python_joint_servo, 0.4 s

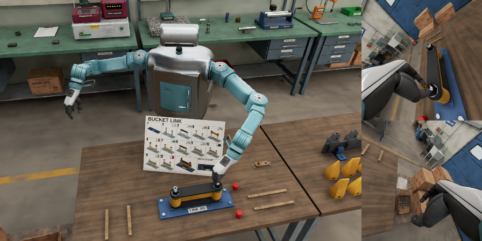R joints 63 70 -36 105 63 -82 33, 521 -423 272, 0 0 -100, 99 -14 0, 26, tips 15 19 124, 15 75 125, 6 44 74. L joints 82 55 -75 69 93 -55 -22, 615 373 160, 0 1 -100, -86 51 1, 4, tips 17 -33 124, 16 -61 125, 7 -45 63. Torso joints 308. Base. Camera 1416 432 1118, -75 -23 -62, -31 95 2
right.servo_j([1.102, 1.227, -0.631, 1.827, 1.105, -1.438, 0.580])
right.gripper.move(0.026)
right.move_thumb(0.015, 0.019, 0.124)
right.move_index(0.015, 0.075, 0.125)
right.move_middle(0.006, 0.044, 0.074)
left.servo_j([1.432, 0.960, -1.307, 1.203, 1.631, -0.956, -0.379])
left.gripper.move(0.004)
left.move_thumb(0.017, -0.033, 0.124)
left.move_index(0.016, -0.061, 0.125)
left.move_middle(0.007, -0.045, 0.063)
torso.move(0.308)
base.move(0.000, 0.000, 0.000)

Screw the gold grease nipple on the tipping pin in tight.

right.servo_j([1.102, 1.227, -0.632, 1.826, 1.104, -1.438, 0.580])
left.servo_j([1.470, 0.979, -1.405, 1.485, 1.000, -1.060, 0.814])
left.move_index(0.016, -0.060, 0.125)
